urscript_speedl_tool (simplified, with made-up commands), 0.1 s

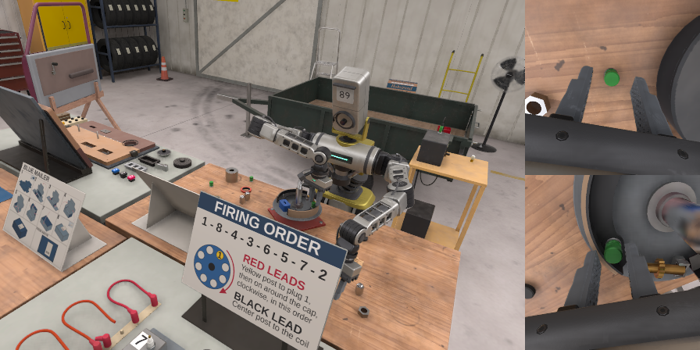R 260 747 1187, 0 100 0, -65 0 76, 27. L 256 796 750, -20 97 -17, -65 0 76, 41. Base. Camera 865, 3 47 88, 100 -6 0

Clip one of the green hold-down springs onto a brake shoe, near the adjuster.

right: speedl(in_tool([0.002, -0.001, 0.010, 0.00, 0.00, 0.00]), a=5)
right: rq_move(192)
left: speedl(in_tool([0.000, 0.000, 0.000, 0.00, 0.00, 0.00]), a=5)
left: rq_move(159)
set_base([0.000, 0.000, 0.00])
